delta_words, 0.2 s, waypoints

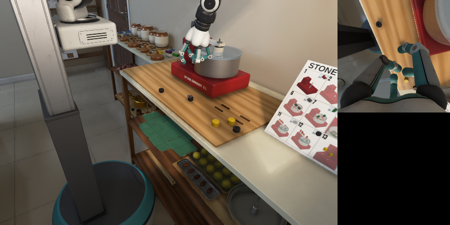R 94 298 920, -23 95 23, 68 33 -66, 32, tips 0 18 123, 27 -8 146, 16 22 109, -16 22 108, -27 -9 147. Base. Camera 1347, 0 53 85, 100 0 0

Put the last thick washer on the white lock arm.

R left 4 up 2 near 1 tipaway 1 ccw 17 tipleft 3 open 1t500500500i500500500m500500500r501500501l500500500 B500500500
